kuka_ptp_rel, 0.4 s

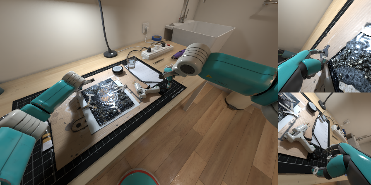R joints 99 38 -87 97 -116 67 -132, 443 -76 123, 0 -1 -100, 96 26 0, 26, tips 10 6 82, 10 56 83, 4 29 49, -6 27 44, -14 26 39. L joints 58 49 -48 69 24 -76 73, 446 358 10, 4 7 -100, -54 -84 -8, 0, tips 21 -52 63, 19 -74 80, 3 -26 42, -6 -25 38, -15 -25 36. Torso joints 254. Camera 137 9 382, 67 7 -74, 10 -100 0

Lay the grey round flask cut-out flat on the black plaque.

R: PTP_REL {A1 -0.02, A2 -0.05, A3 -0.01, A4 -0.13, A5 0.02, A6 -0.04, A7 -0.07}
R: GRIP(26.3)
L: PTP_REL {A1 -8.43, A2 9.69, A3 2.48, A4 13.97, A5 2.82, A6 -1.65, A7 4.95}
